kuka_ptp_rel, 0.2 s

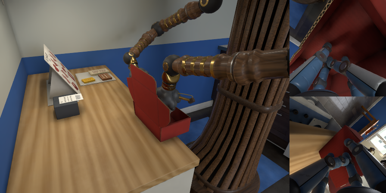R joints 81 68 -117 109 120 -49 -84, 527 -185 922, 1 85 -53, 1 53 85, 0, tips 0 26 160, 32 5 190, 0 32 189, -32 4 190. L joints 34 78 -112 115 69 -66 -4, 544 11 891, 1 -18 -98, 0 98 -18, 0, tips 0 -24 163, 31 -5 190, -1 -34 189, -32 -3 189. Torso joints 417. Base. Camera 950 608 1382, -41 -79 -46, -89 46 1

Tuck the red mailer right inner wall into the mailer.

L: PTP_REL {A1 0.02, A2 -0.01, A3 -0.01, A4 -0.03, A5 0.02, A6 0.02, A7 -0.05}
L: SET_thumb({thumb_x 0.0, thumb_y -2.7, thumb_z -2.1})
L: SET_index({index_x 1.4, index_y 0.4, index_z 0.1})
